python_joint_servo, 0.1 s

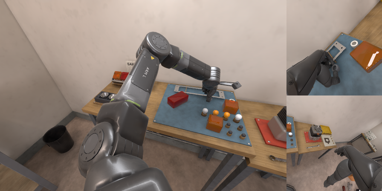R joints 122 26 -71 102 -95 107 -106, 433 -57 337, 0 0 -100, 100 0 0, 96, tips 15 -12 123, 21 106 124, 4 106 125, -13 107 122, -28 104 102. L joints -55 132 30 81 76 -40 76, 597 458 17, 1 0 -100, -84 -54 0, 11, tips 17 -28 107, 18 -64 108, 6 -43 74, -9 -40 66, -21 -39 60. Torso joints 247. Base. Head 69 36. Camera 66 84 485, 25 76 -61, 93 -36 -8
right.servo_j([2.134, 0.447, -1.233, 1.779, -1.664, 1.862, -1.848])
right.gripper.move(0.096)
right.move_thumb(0.015, -0.012, 0.123)
right.move_index(0.021, 0.106, 0.124)
right.move_middle(0.004, 0.106, 0.125)
right.move_ring(-0.013, 0.107, 0.122)
right.move_little(-0.028, 0.104, 0.102)
left.servo_j([-0.959, 2.297, 0.515, 1.419, 1.330, -0.705, 1.323])
left.gripper.move(0.011)
left.move_thumb(0.017, -0.028, 0.107)
left.move_index(0.018, -0.064, 0.108)
left.move_middle(0.006, -0.043, 0.074)
left.move_ring(-0.009, -0.040, 0.066)
left.move_little(-0.021, -0.039, 0.060)
torso.move(0.247)
base.move(0.000, 0.000, 0.000)
head.move(1.201, 0.621)

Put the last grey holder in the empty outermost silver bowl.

left.gripper.move(0.009)
left.move_index(0.018, -0.061, 0.108)
left.move_middle(0.006, -0.043, 0.075)
left.move_ring(-0.010, -0.040, 0.065)
